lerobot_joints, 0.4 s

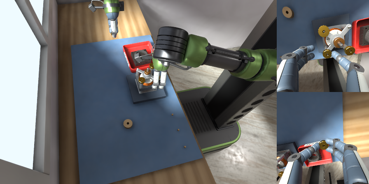R joints 9 15 86 41 -101 94, 562 -226 139, 0 0 -100, -9 -100 0, 12, tips 0 -15 144, 12 15 145, -12 13 145. L joints -16 3 100 40 -99 100, 448 42 125, 0 1 -100, -25 -97 0, 44, tips 0 31 146, 12 -30 147, -12 -29 146. Torso joints 700. Base. Camera 630 396 637, -16 -51 -84, -97 24 4
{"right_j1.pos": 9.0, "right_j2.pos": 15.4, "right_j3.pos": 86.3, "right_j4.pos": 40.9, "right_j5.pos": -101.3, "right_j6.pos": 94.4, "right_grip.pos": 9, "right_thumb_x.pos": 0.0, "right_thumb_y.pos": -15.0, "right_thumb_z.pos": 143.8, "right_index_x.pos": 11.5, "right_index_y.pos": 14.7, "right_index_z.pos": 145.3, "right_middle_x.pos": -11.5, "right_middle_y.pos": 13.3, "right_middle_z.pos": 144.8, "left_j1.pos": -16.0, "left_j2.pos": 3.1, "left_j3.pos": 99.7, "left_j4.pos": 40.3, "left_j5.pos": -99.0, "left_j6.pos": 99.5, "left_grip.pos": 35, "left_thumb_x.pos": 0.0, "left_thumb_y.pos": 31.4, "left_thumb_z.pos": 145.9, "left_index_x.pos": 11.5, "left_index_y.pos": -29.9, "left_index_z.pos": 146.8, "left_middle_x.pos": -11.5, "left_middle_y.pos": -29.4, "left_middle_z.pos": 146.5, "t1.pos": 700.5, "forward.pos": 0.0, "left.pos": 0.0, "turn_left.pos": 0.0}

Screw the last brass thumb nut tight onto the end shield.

{"right_j1.pos": 9.0, "right_j2.pos": 15.5, "right_j3.pos": 86.2, "right_j4.pos": 40.9, "right_j5.pos": -101.3, "right_j6.pos": 94.4, "right_grip.pos": 0, "right_thumb_x.pos": 0.0, "right_thumb_y.pos": 10.1, "right_thumb_z.pos": 131.6, "right_index_x.pos": 11.5, "right_index_y.pos": -7.0, "right_index_z.pos": 134.6, "right_middle_x.pos": -11.5, "right_middle_y.pos": -9.8, "right_middle_z.pos": 132.6, "left_j1.pos": -19.0, "left_j2.pos": -1.2, "left_j3.pos": 104.0, "left_j4.pos": 35.5, "left_j5.pos": -84.0, "left_j6.pos": 118.3, "left_grip.pos": 0, "left_thumb_x.pos": 0.0, "left_thumb_y.pos": 12.0, "left_thumb_z.pos": 138.0, "left_index_x.pos": 11.5, "left_index_y.pos": -13.5, "left_index_z.pos": 142.0, "left_middle_x.pos": -11.5, "left_middle_y.pos": -13.6, "left_middle_z.pos": 141.7, "t1.pos": 700.5, "forward.pos": 0.1, "left.pos": 0.1, "turn_left.pos": 0.0}
